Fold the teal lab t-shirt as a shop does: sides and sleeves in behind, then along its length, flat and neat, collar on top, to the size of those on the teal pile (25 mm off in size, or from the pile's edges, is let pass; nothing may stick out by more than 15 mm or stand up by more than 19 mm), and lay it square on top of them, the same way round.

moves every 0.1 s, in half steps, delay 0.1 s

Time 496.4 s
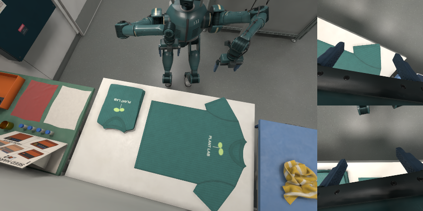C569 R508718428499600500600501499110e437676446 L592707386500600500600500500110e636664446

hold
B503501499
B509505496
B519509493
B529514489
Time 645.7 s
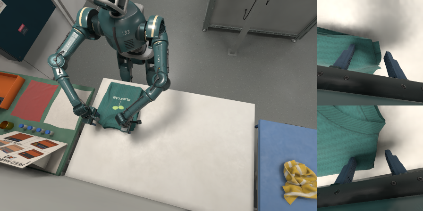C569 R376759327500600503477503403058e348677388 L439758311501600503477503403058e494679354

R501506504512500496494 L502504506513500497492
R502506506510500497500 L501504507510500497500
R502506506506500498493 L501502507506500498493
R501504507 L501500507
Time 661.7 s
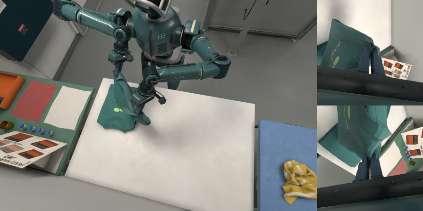C569 R438676367466585459446447434007e387618420 L469676310464585462442447438006e559642350

B497539494
B496540495
B496540495
B496541495
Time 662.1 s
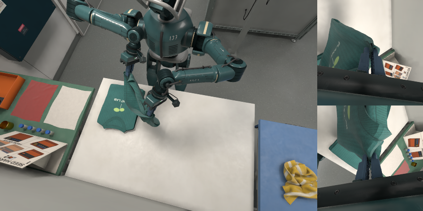C569 R455676364466585460445447435007e407618418 L485676307463585462441447439006e578642344

B497542494
B497542494
B497542495
B496542495
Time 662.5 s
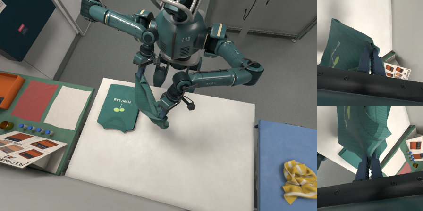C569 R469676362465585460444447436007e419618416 L498676303462585463440447440006e589642340

B496542495
B496542494
B497542494
B497542494
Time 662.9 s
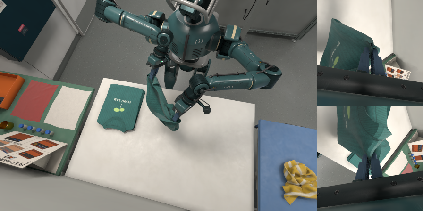C569 R485676358464585461443447437007e436618414 L513676300462585463439447441006e605642335

B497541495
B496541495
B496540495
B496540495
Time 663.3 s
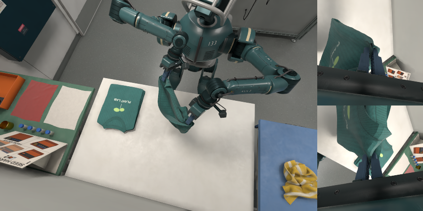C569 R501676355464585462442447438007e453618411 L528676296461585464438447441006e621642330

B497539495
B497539495
B497538495
B497537495
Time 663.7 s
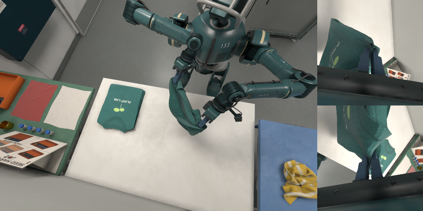C569 R517676351463585462441447439007e473618407 L544676291461585465438447443006e639642323

B497535495
B497534495
B497533496
B497533496
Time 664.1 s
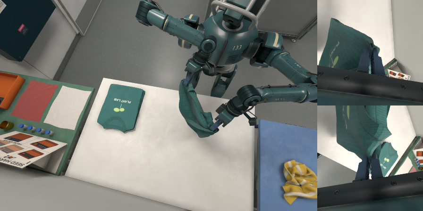C569 R530676348463585463440447440007e487618405 L556676288460585465437447443006e651642318

B497532496
B498530496
B498528496
B498526497
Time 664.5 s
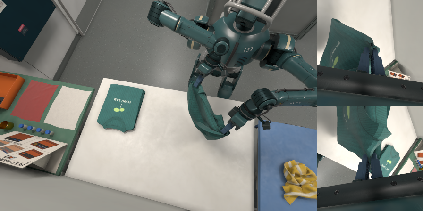C569 R542676345462585463440447440007e499618402 L567676284460585466436447444006e662642314

B498525497
B498523497
B498522497
B498521497
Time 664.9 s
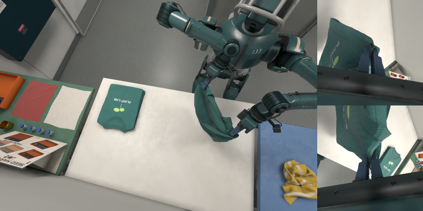C569 R551676342462585463439447441007e508618400 L575676282459585466436447445006e671642310

B498519498
B498517498
B499515498
B499513498
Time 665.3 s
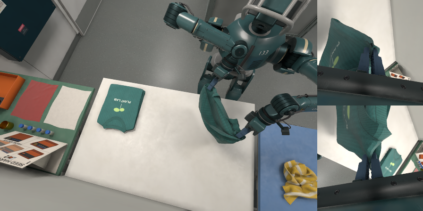C569 R557676340462585464439447441007e515618398 L582675280459585466435447445006e678642308

B499511499
B499509499
B500507499
B500505499
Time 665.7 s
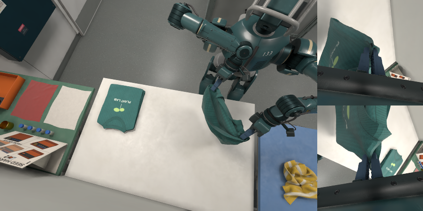C569 R561676339461585464439447441007e518618398 L585675279459585466435447445006e680642306

B500503499
hold
hold
hold
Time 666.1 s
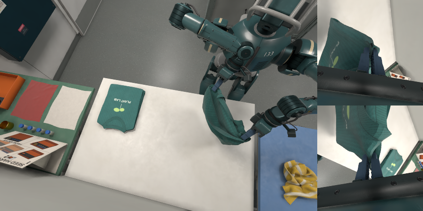C569 R561676339461585464438447442007e520618397 L585676278459585467435447445006e682642306

hold
hold
hold
hold
hold
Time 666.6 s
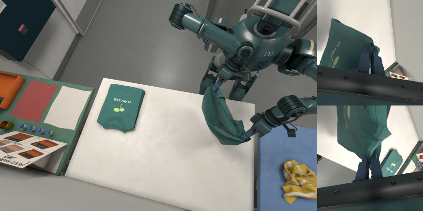C569 R561676339461585464438447442007e520618397 L585676278459585467435447445006e682642306

hold
hold
hold
R494500505500504500500 L481500502500506500500
R487500510500508500500 L463500501500510500500
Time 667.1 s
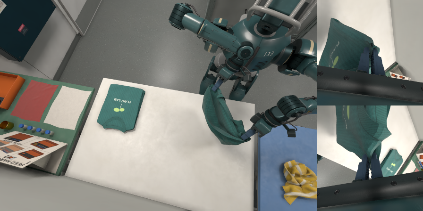C569 R561676339461585464438447442007e520618397 L585676278459585467435447446006e682642306

R484500512500510500500 L451502503499512498500
R485502514500510500500 L451502503497512500500
R485502514500512500500 L450502504498512501500
R484504512500512500500 L448502502500514500500
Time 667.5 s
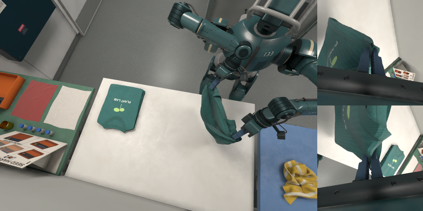C569 R558677342459585467434447446007e518619399 L575676279457585470430447452006e674643305

R486506511500512500500 L447504503500514500500
R486506511500512500500 L447506503500514500500e455504504
R487506510500512500500 L447508503498514501500e455506504
R487508510500512500500 L447508503498514501500e454508506
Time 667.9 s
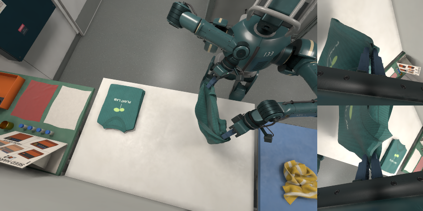C569 R555678344456585471430447452007e518619400 L564677280454585475425447459006e664645305

R487510510500512500500 L447510506500514500500e452510507
R489512509500510500500 L447512506500514500500e449510509
R491514507500512500500 L448514508498516501500
R492520506500512500500 L448518508498516501500
